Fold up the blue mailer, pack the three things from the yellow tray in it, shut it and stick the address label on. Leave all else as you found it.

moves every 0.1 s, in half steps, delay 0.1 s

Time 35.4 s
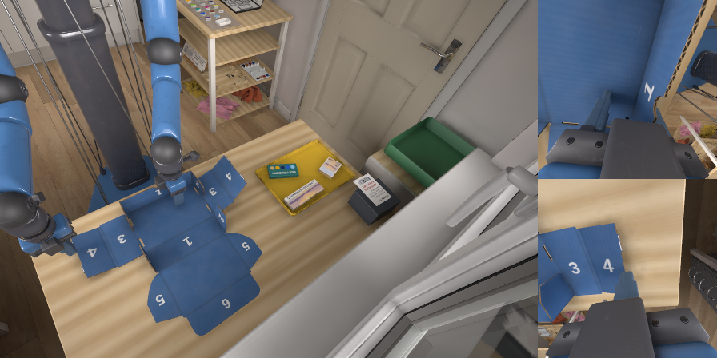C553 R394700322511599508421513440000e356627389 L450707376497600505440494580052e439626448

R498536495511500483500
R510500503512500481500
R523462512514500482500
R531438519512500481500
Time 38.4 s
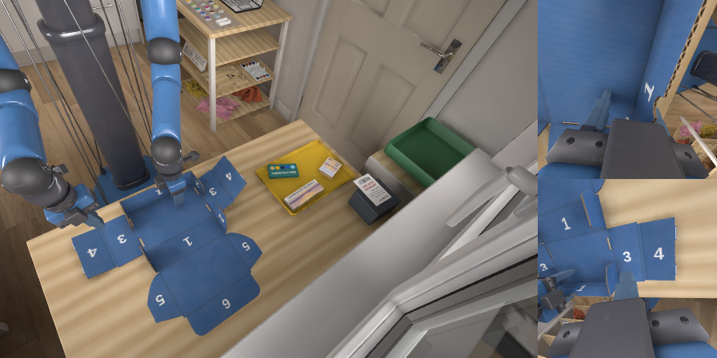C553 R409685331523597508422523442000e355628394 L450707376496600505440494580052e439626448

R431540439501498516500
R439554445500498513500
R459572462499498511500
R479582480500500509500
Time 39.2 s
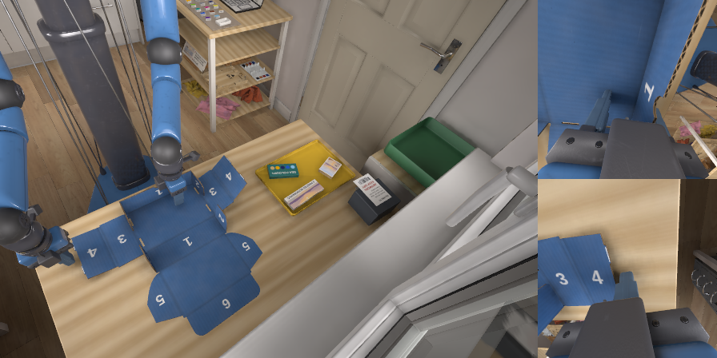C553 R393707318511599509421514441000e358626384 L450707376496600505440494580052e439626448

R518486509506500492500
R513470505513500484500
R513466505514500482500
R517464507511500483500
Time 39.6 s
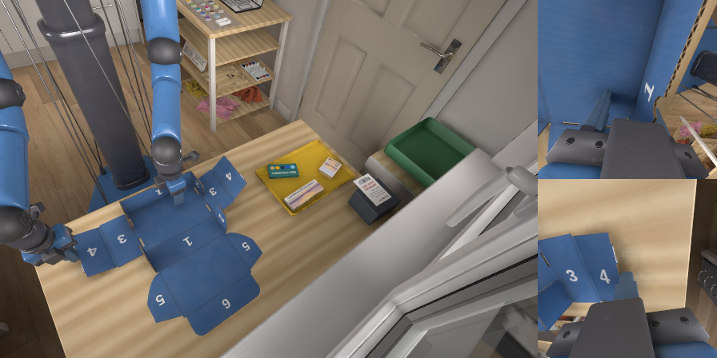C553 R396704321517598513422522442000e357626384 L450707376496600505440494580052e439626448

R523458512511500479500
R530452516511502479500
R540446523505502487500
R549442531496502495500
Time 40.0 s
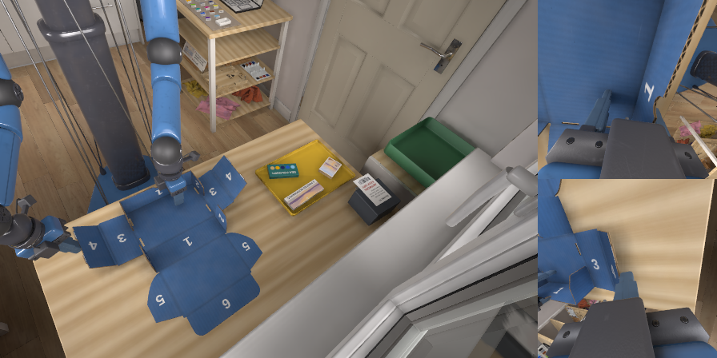C553 R400694324532593521426538445000e356627385 L450707376496600505440494580052e439626448

R557446537491504500500
R562454542490504502500
R566466546490502502500
R570478548493502501500
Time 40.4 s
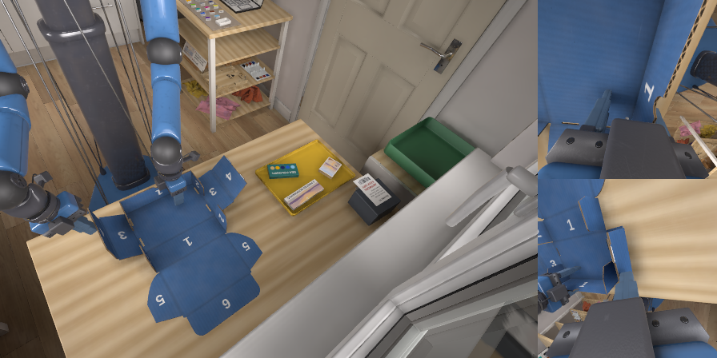C553 R413680334533593513425535444000e355628395 L450707376496600505440494580052e439626448

R573494550493502501500
R571506546493502501500
R542508527
R515506506
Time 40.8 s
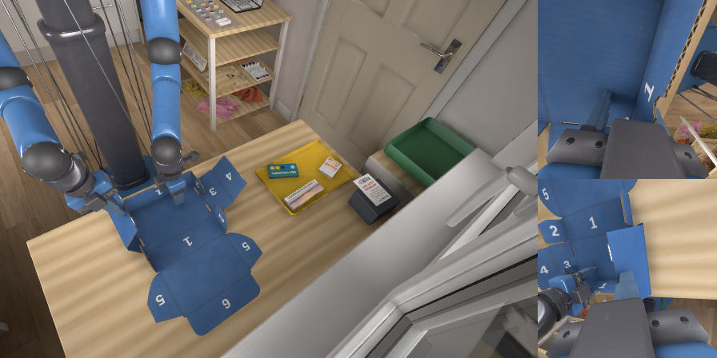C553 R427678343533594507424531443000e355628398 L450707376497600505440494580052e439626448

hold
R502504496
R500498496500498500500
R494464490496486503500
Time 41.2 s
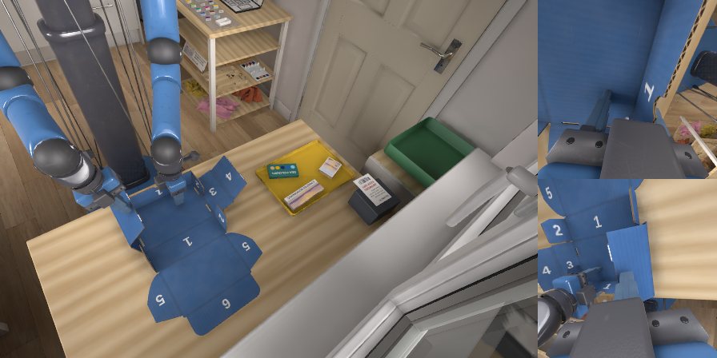C553 R428678345533594507424531443000e355628398 L450707376497600505440494580052e439626448

R489434483495470504510
R496448478493464505509
R509480475493464505517
R518502475494464506500
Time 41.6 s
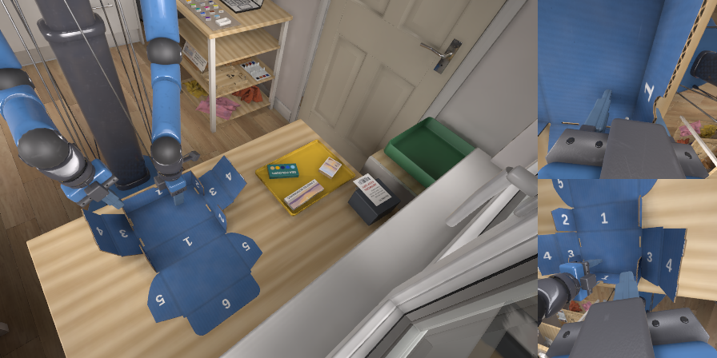C553 R426668342529595509435527429000e358628395 L450707376497600505440494580052e439626448

R521510473493464505519
R521514473493464505500
R520516475493464505516
R520516475493464505500
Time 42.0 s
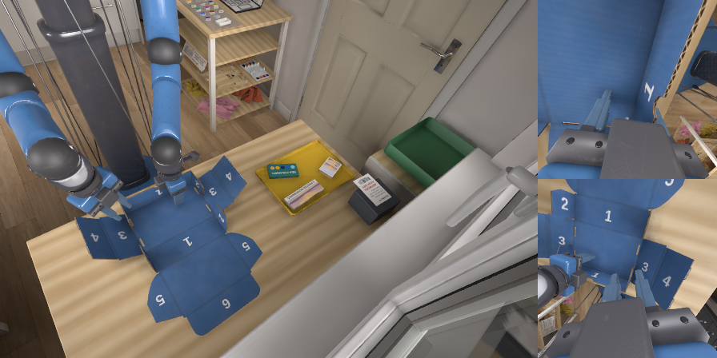C553 R430669337523597511457520412027e364626388 L450707376497600505440494580052e439626448

R520514475493464505509
R520514475493464505500
R520514475493466505510
R521514473494466503500
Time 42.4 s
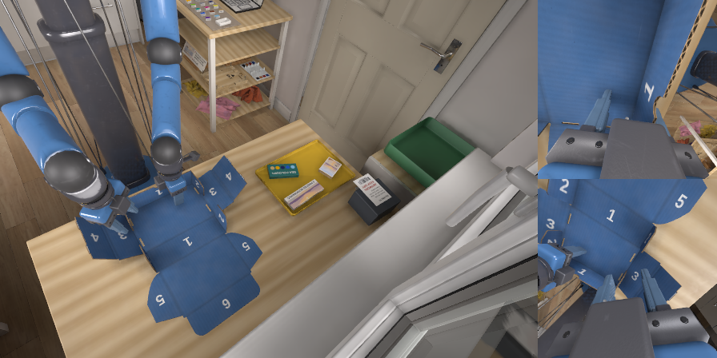C553 R434672332516598511482514403045e370624383 L450707376497600505440494580052e439626448

R521514473494464503509
R520516475493464505500
R520516475493466505508
R518518474491466504500
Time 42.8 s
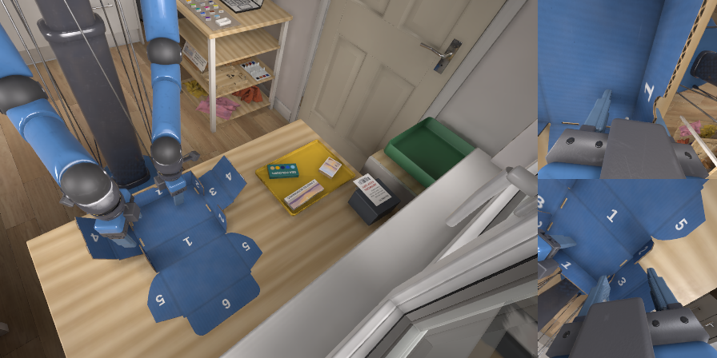C553 R438675327510599509509508401064e376620378 L450707376497600505440494580052e439626448

R519522476491464504506
R518528478493464505500
R516536479493464505500
R511550483494464503500
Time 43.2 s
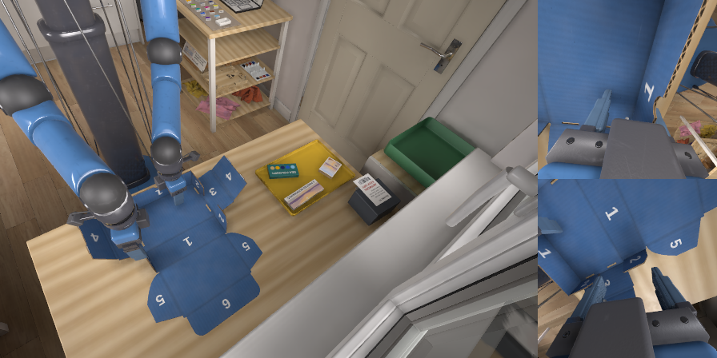C553 R442680323504600505536503407079e382617374 L450707376497600505440494580052e439626448

R509562487494468503500
R506568492494476503500
R504562497496484503500
R494536508
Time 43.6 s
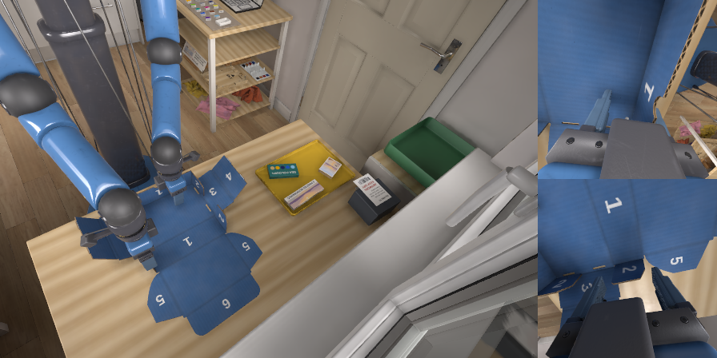C553 R444692320500600501557500418079e386614371 L450707376497600505440494580052e439626448

R486506518500498500500
R479488527502500501500
R475480534505500503500
R471480539510500507500
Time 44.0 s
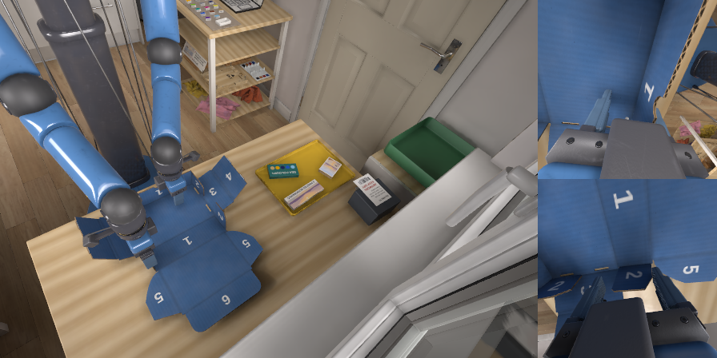C553 R441695324500600500560500420080e383617375 L450707376496600505440494580052e439626448

R466488543512500511500
R464496547514500512500
R463502548517502511500
R462514550517502511500
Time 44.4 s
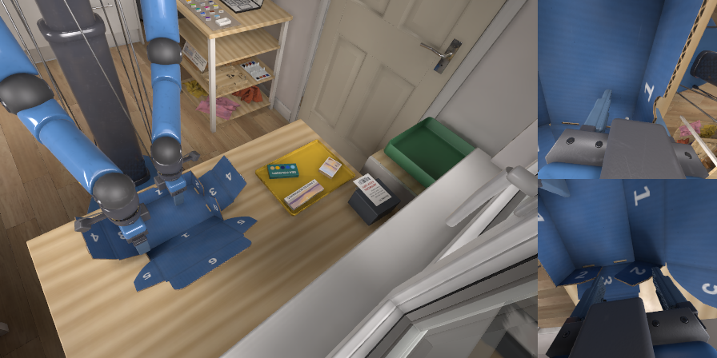C553 R436689331497600504560505421080e378620380 L450707376496600505440494580051e439626448

R464524547513500509500
R474530532504500505500
R489530512496500498503
R496528503492500494503
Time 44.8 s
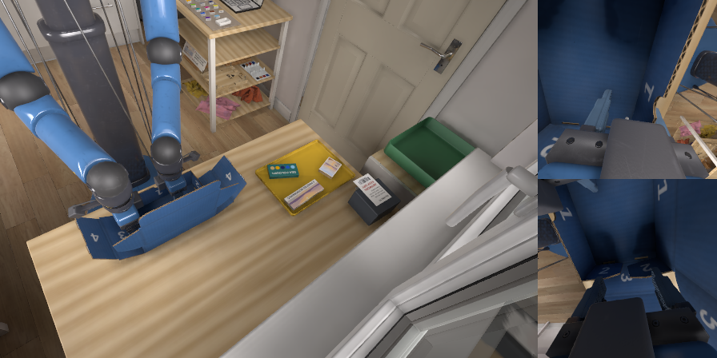C553 R429689340495600506560507420078e370624387 L450707376497600505440494580052e439626447

R497526501492500494500
R498524499496500498500
hold
hold
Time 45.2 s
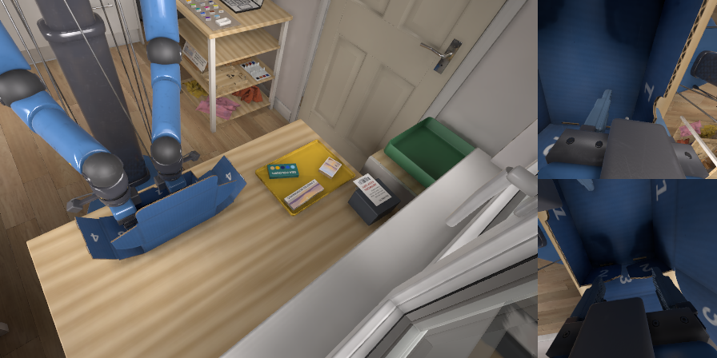C553 R429690340501600497560497420080e367626391 L450707376497600505440494580052e439626448

hold
hold
R503494495
R507468488
R512448481
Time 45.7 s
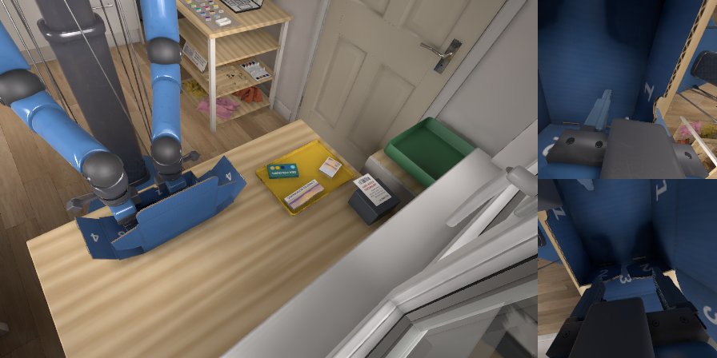C553 R429689340501600498560498420081e367626391 L450707376496600505440494580052e439626448

R512446486
R507466490
hold
hold
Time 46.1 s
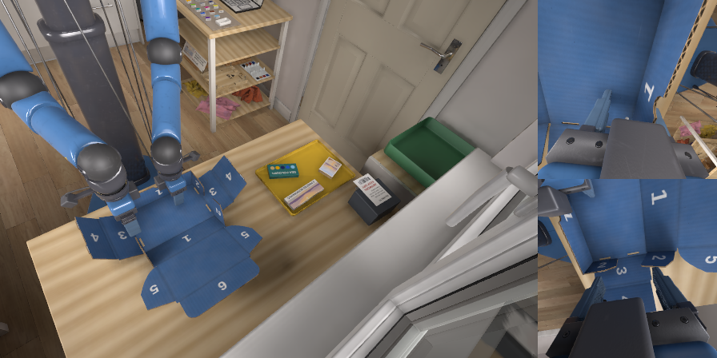C553 R431679338500600500560500420081e370625388 L450707376496600505440494580052e439626448

hold
R529502463
R552504432
R552528432502500501500
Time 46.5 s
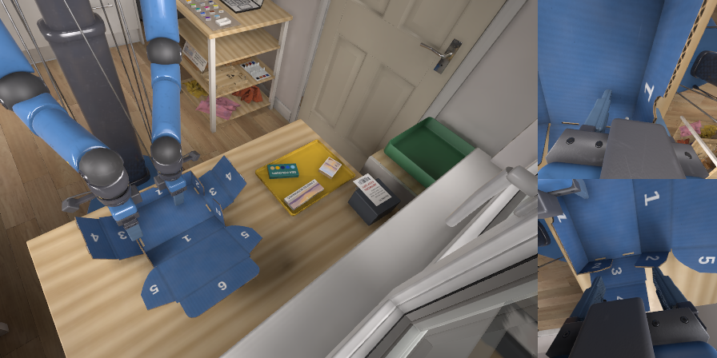C553 R436679330500600500560500420081e376622382 L450707376497600505440494580052e439626448

R537556452
R520562475
R504554493
R490530511502500501500
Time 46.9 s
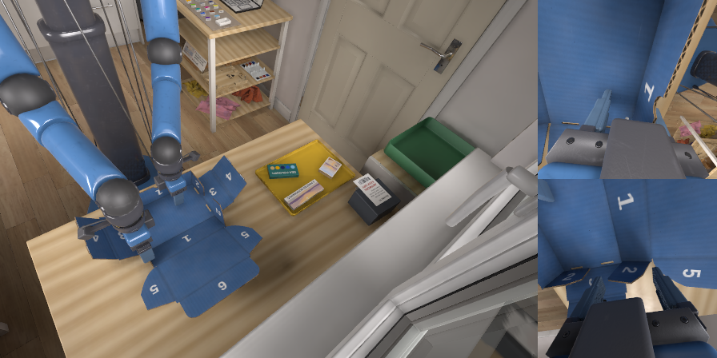C553 R441691324499600501560501420081e383617375 L450707376496600505440494580052e439626448

R482506525505500503500
R478494534507500504500
R474492536510500507500
R471498537511500508500
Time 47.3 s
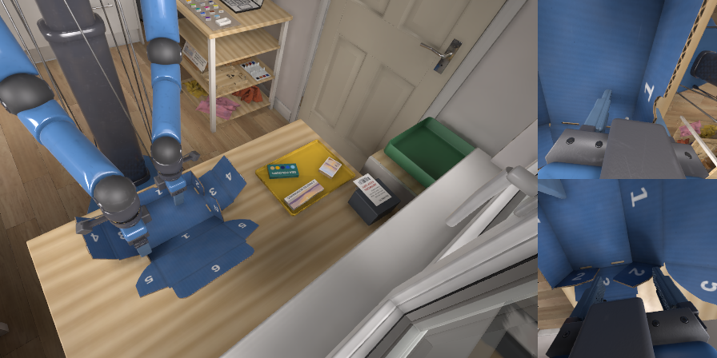C553 R437690330497600504560505420081e379619378 L450707376496600505440494580052e439626448

R471508539511500508500
R468516540511500510500
R469524538511500510500
R480528525504500502500
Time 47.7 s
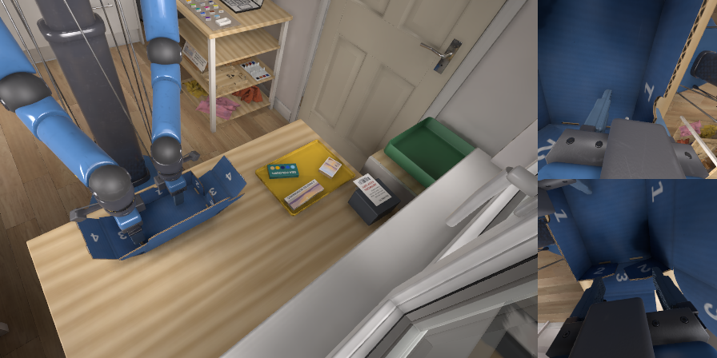C553 R431688338493599509560511421080e375622383 L450707376496600505440494580052e439626448

R490528511494500494500
R496528503490500493500
R498526499490500493500
hold
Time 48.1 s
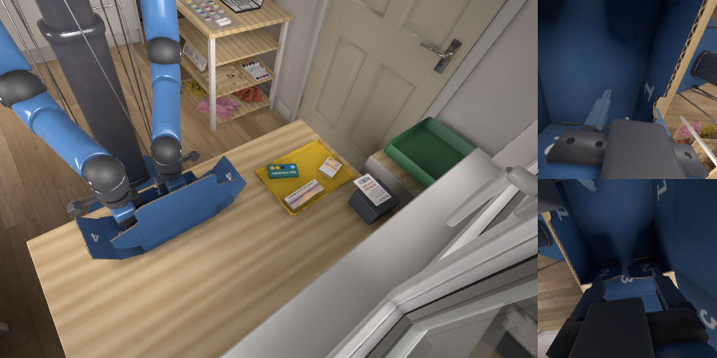C553 R429690340500600500560500420080e369625389 L450707376496600505440494580052e439626448

hold
R501520498504500505500
hold
R498520499
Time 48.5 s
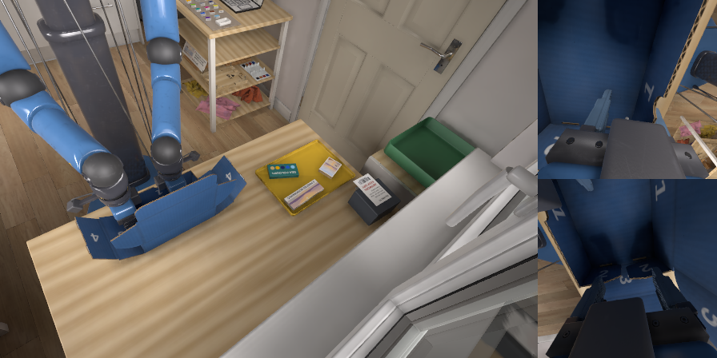C553 R429690340502600498560497420080e367626391 L450707376496600505440494580052e439626448

R498520499505500503493
hold
hold
R498520499503500504500
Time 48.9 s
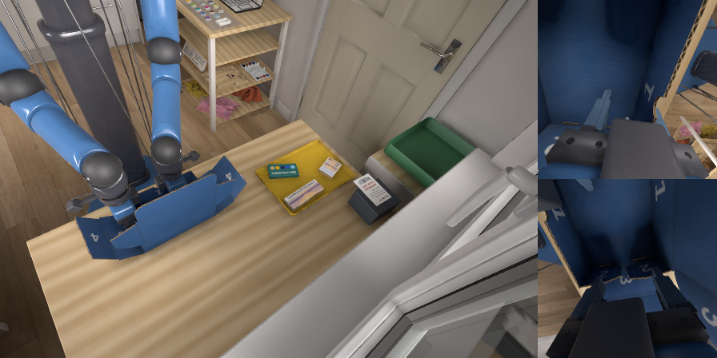C553 R429690340502600497560497420080e366626391 L450707376496600505440494580052e439626448

hold
hold
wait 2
L499482506503490506500
L496446512503478511500
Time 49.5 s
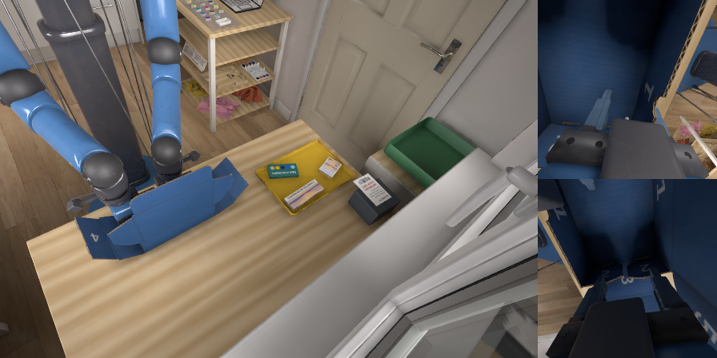C553 R428691341501600498560498420074e366626391 L450707376496600505440494580051e439626447

L499424506501470512500
R502518496500500500500 L501424507501466512500
L503430506501464512500
L511438506501462512500
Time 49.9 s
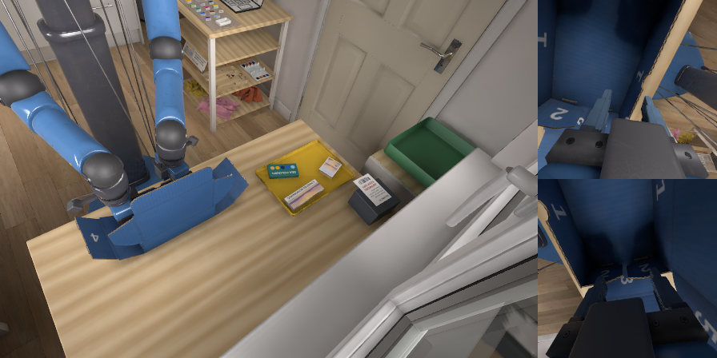C553 R429691341501600498560498420073e366626391 L449692378488599503426489566052e439627453

L522448505501462512500
L535460507499464511500
L546470506499464511500
L554476506499464511500
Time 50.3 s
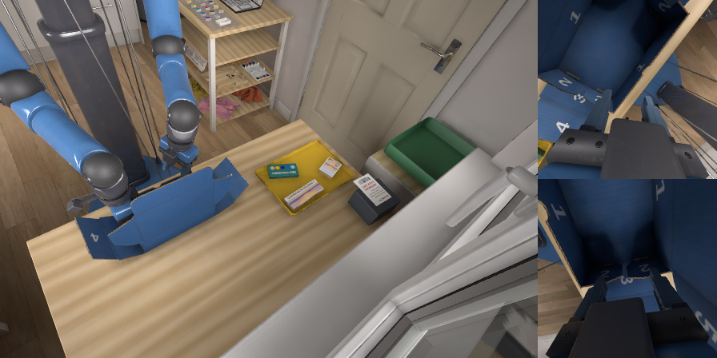C553 R429691341501600498560498420073e366626391 L454680380480598497411483543052e440628457

L558480506499464511500
L558482506499466511500
L559480504499466511500
L558482506499464511497
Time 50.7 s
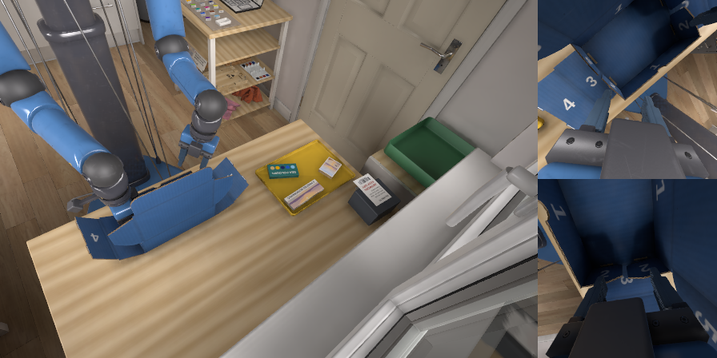C553 R429691341501600498560497420073e366626391 L467674383472595488404474514052e443628457

L559486508499464511500
L561494512499464511500
L566506517499464511500
L568520522499466511496
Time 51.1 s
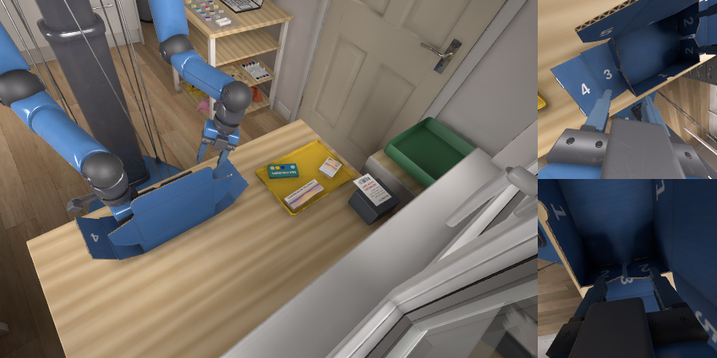C553 R429691341501600498560497420073e366626391 L479671385469593480406467491049e446627457

L570538530500466509500
L573552538500464509497
L573558541499464511500
L573558538498464508500
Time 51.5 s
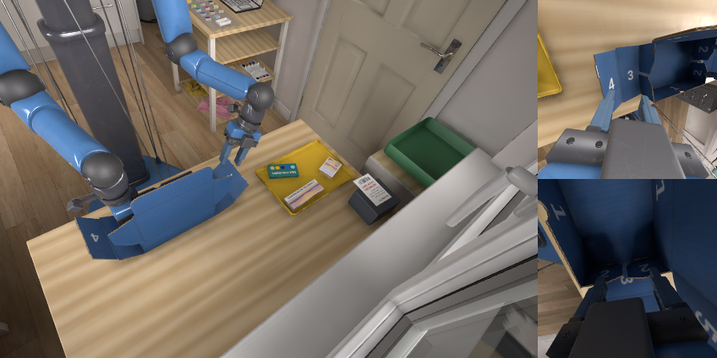C553 R429691341501600498560497420073e366626391 L494679393468590470415459467042e450627459

L563564531499468506500
L545568522499474506500
L512566502500486504500
L483550482501496503518
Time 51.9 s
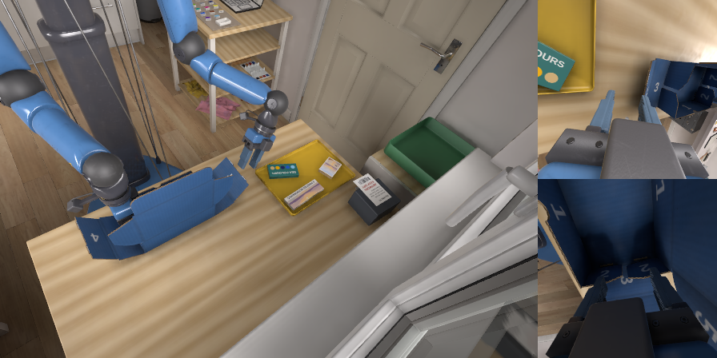C553 R429691341501600498560497420073e366626391 L507692400471587461428453449042e455626459

R499518497 L466504471498500504500
L459458467494500506528
L451442465493500510500
L444448461492500511500
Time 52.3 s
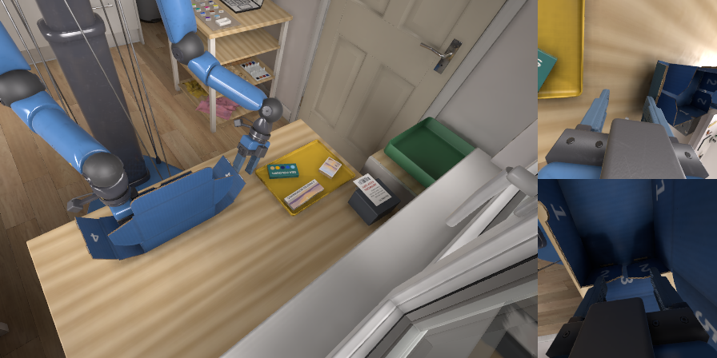C553 R429691341501600498560498420073e366626391 L500692395468585458431448449070e451627460

L440460455493500510500
L434474449494502511500
L431488446494502511500
L431500446493500510500
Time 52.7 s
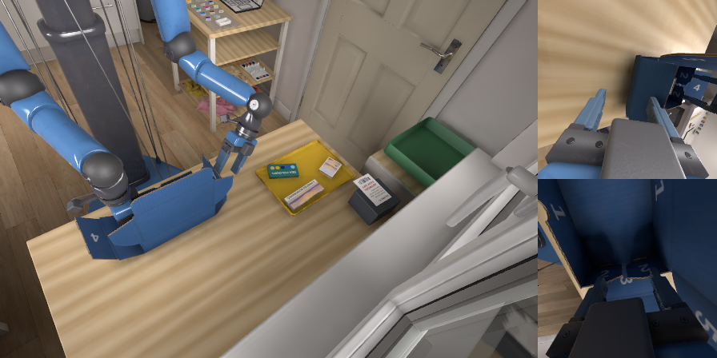C553 R429691340502600497560497420073e366626391 L487684386462580454435442451070e447628461

L442510451494500508500
L453518460495498504497
L466518466495494493500
L476514472496488482494
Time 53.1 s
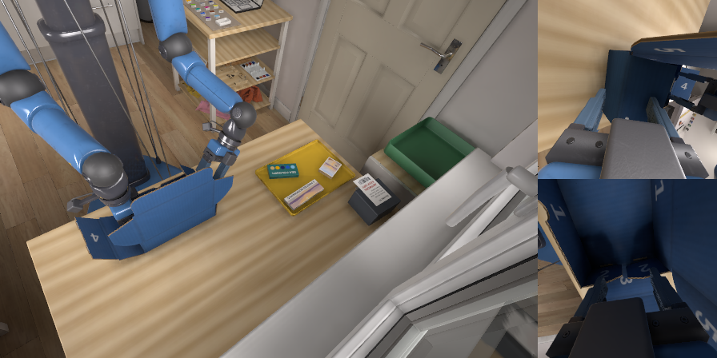C553 R429691340502600497560497420073e366626391 L474686376458576450438436454070e444628461

L487514477496486473500
L493518483497486467500
L499522486498486465500
L502524488498488465497
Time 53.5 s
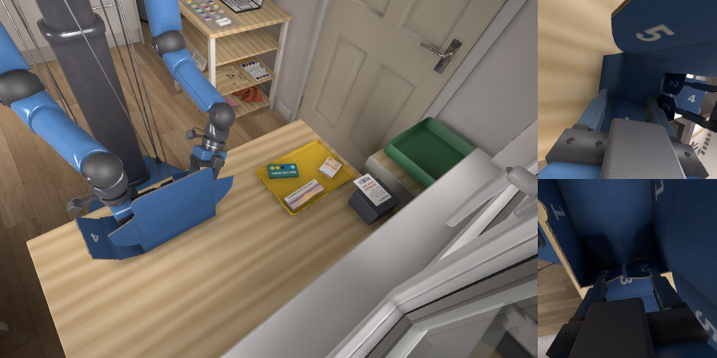C553 R429691340502600497560497420073e366626391 L470689371482581445431450448064e436629469

L504522488501490464500
L507520490502490462493
L508520493502492462500
L506522492501494464491
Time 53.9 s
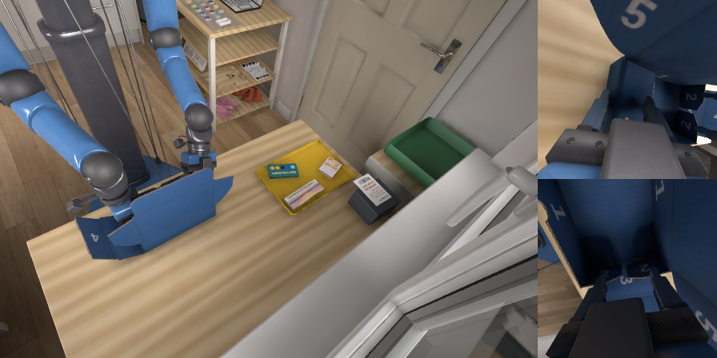C553 R429691340502600497560497420073e366626391 L471693370510582444424470443055e433629474

L510522494501496464500
L508522493501498464490
L510522498508498468493
L509522500517500473496
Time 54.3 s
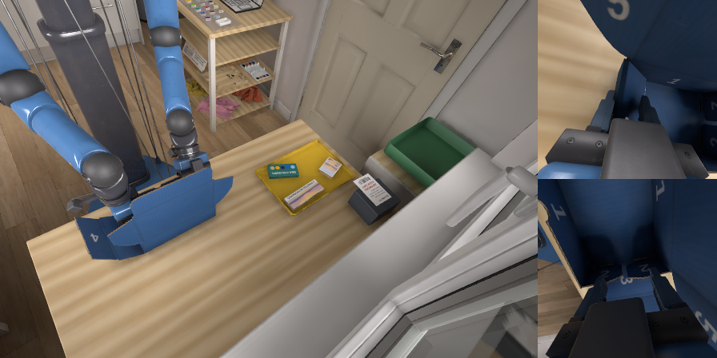C553 R429691340502600498560497420073e366626391 L473696370532577445420491440039e433629475

L514526503520500475500
L515524506517500480484
L513516505513498489500
L511508506506498497470
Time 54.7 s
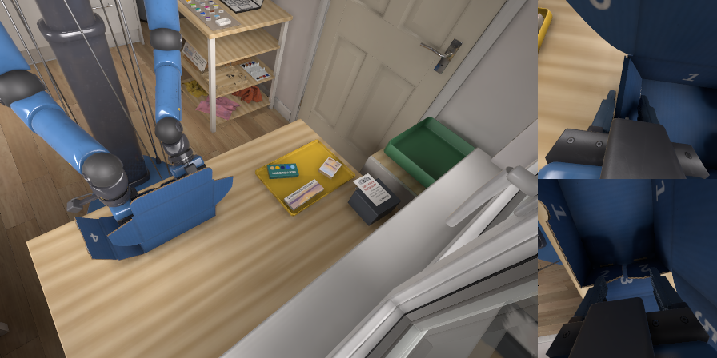C553 R429691340502600498560497420073e366626391 L475700370547575453420513441040e435629472

L508504502
L508504502500498500491
L510504503504498497492
R498518499 L512504504505498496492
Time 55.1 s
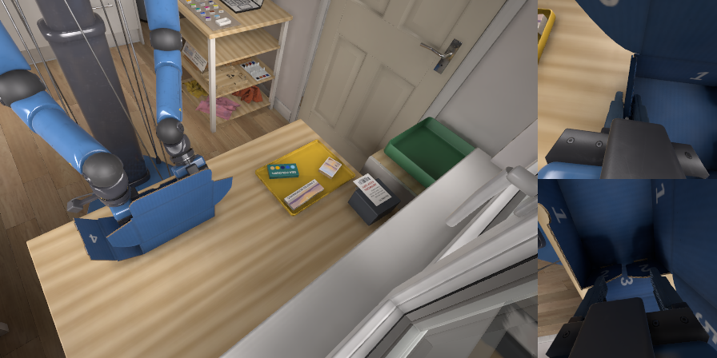C553 R429691340502600497560497420073e366626391 L476700371546576454420513441016e435629472

L511506506505498496492
hold
hold
L511506506506496494510
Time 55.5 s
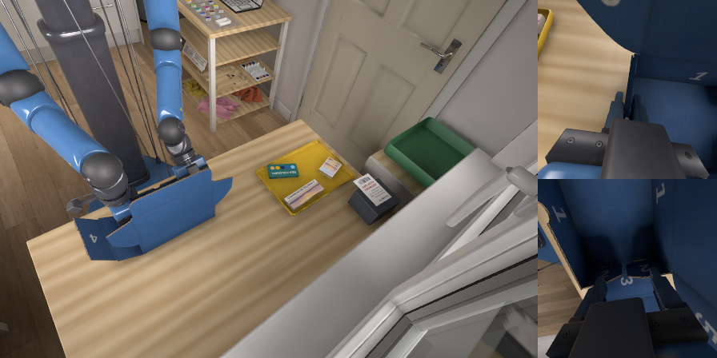C553 R429691340502600498560497420073e366626391 L476700371546576453420512442016e435629472

hold
L511508506
L511512506
L506512501
L505514503504500497490
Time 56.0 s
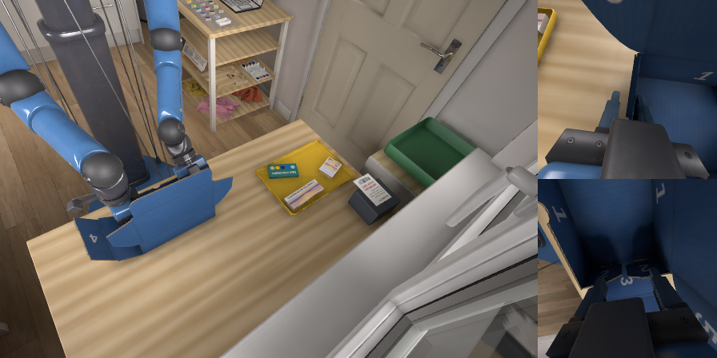C553 R429691340502600497560497420073e366626391 L477701372547576455421514441027e435629472

L505516503503500499473
hold
hold
L506512501501498498500
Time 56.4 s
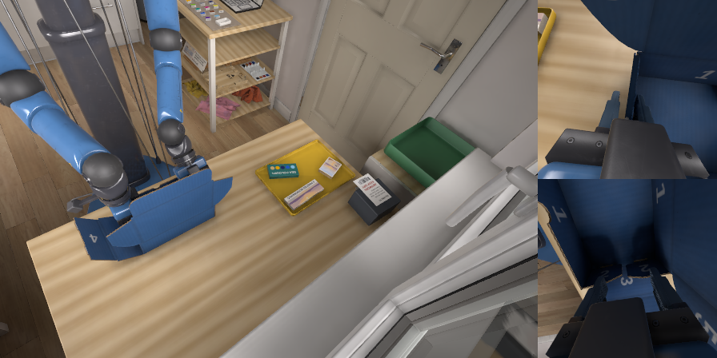C553 R429691340502600497560497420073e366626391 L477701372547576455420515441026e435629471

hold
hold
hold
L511518506
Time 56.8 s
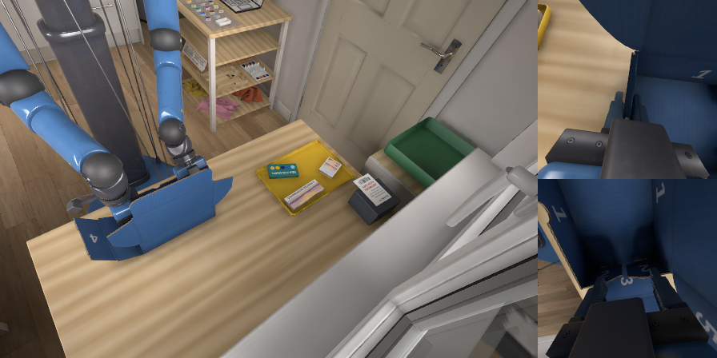C553 R429691340502600497560497420073e366626391 L476701371545577454420512442017e435629471

L511524506
L512528507
L512532507
L512534507
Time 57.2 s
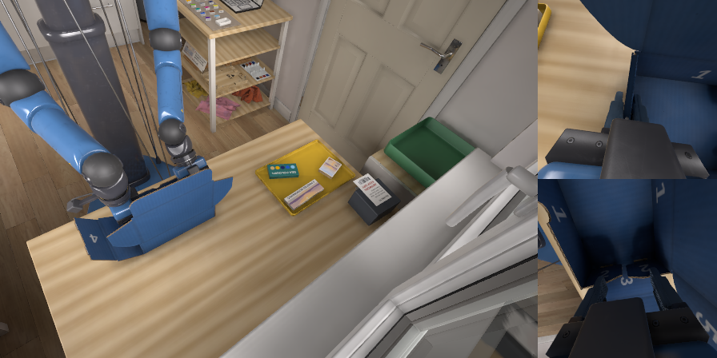C553 R429691340502600497560497420073e366626391 L476701371545577454420512442017e435629471

L512536507505496491510
L512536507505496491507
hold
hold
hold
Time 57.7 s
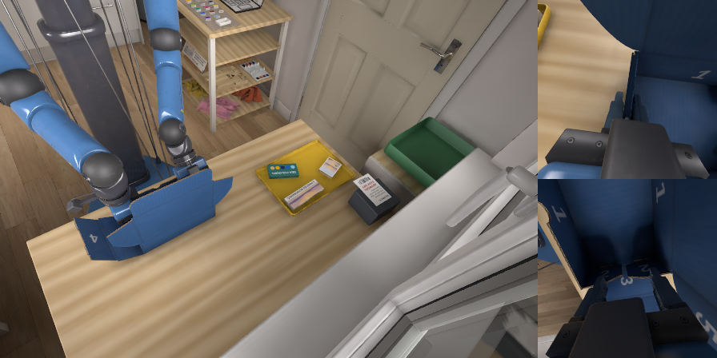C553 R429691340502600497560497420072e366626391 L476702371545577454420512442023e435629470

hold
hold
L512530504
L512532504
hold
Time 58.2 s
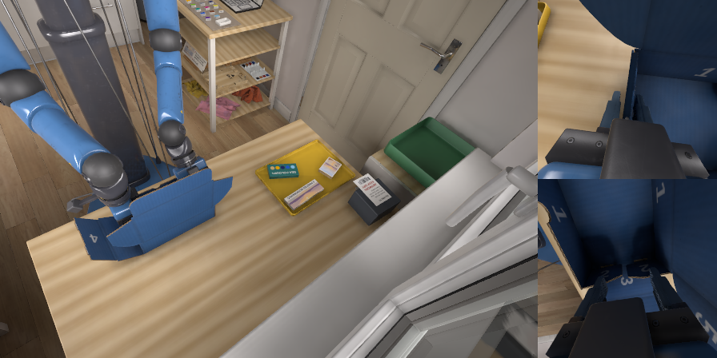C553 R429691340502600497560497420073e366626391 L476703372545577455419514442024e435629470

hold
L510532503
L509534500
hold
L507534499
hold
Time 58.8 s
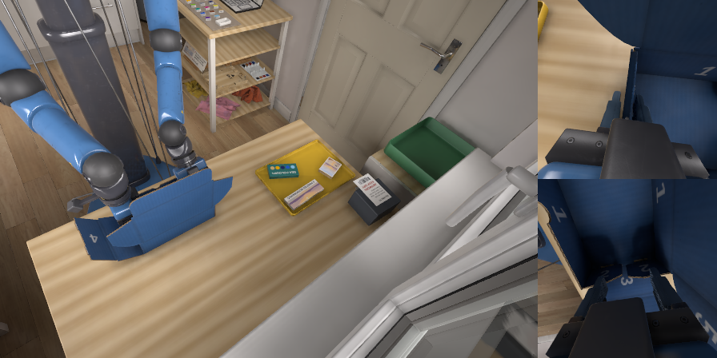C553 R429691340502600497560497420073e366626391 L476703372544578456419513443024e435629470

hold
hold
L509532500498496487477
hold
hold
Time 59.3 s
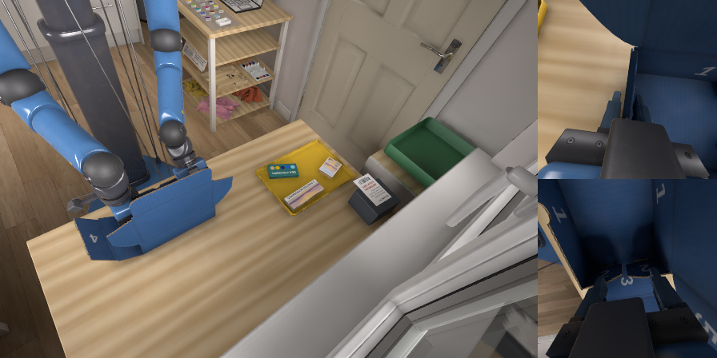C553 R429691340502600497560497420073e366626391 L476703372543579456419513443024e435629470

hold
hold
hold
hold
